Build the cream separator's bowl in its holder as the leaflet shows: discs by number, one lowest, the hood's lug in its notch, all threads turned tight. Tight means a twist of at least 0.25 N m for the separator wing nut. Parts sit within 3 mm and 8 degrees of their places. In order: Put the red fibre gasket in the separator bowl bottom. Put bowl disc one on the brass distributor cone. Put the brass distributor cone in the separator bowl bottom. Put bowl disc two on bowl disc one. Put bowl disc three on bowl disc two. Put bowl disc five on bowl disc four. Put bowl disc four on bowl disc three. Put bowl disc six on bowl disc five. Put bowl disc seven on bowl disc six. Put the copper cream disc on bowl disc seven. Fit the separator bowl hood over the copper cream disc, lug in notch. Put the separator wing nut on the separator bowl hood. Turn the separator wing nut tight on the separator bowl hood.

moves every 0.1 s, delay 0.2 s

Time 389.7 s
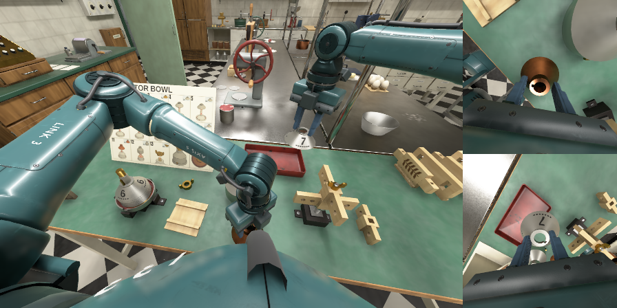C544 R551571345500600500568500427037e597517285 L510612292500600500581500558045e442535318

hold
hold
L500498500
L500494500
L500487500
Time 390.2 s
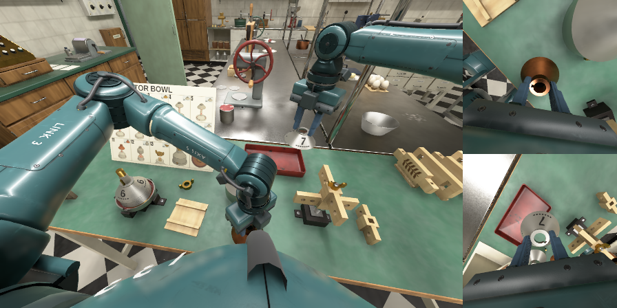C544 R551571345500600500568500427037e597517285 L510612292500600500581500558036e442535318

L500477500
L500468500
L500460500
L499456500
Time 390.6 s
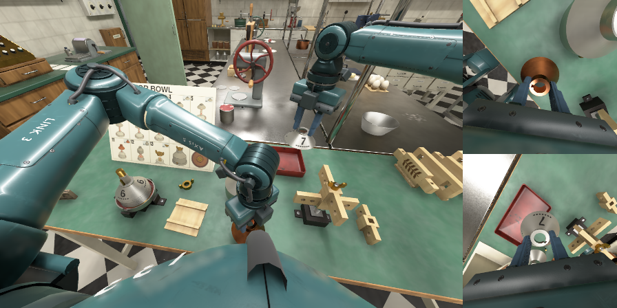C544 R551571345500600500568500427037e597517285 L510604292500600500581500558036e441532318

L499456500
L500458500
L500463500e497479494
L500469501e497481494
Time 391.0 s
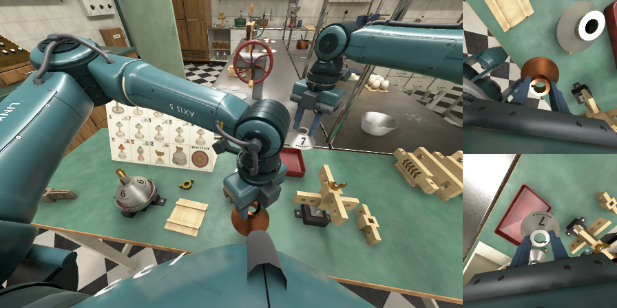C544 R551571345500600500568500427037e597517285 L510585292500600500581500558036e439523316

L500476501
L500482500
L500488500
L500493500501500500500
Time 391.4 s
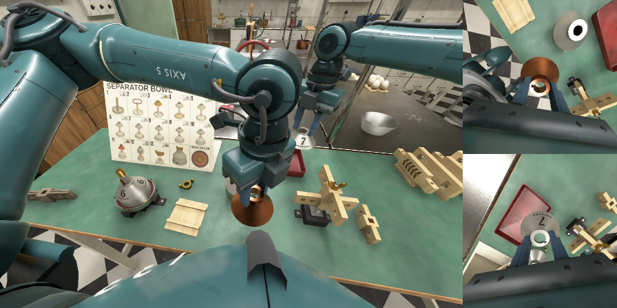C544 R551571345500600500568500427037e597517285 L510572292500600499581500558036e437515313

hold
hold
hold
B500502500
